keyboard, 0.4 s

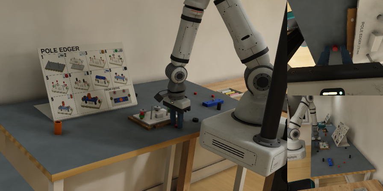R 185 597 1415, 13 99 11, -63 0 78, 28. Base. Camera 614, 3 33 95, 100 -8 0

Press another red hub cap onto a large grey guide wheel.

> x28
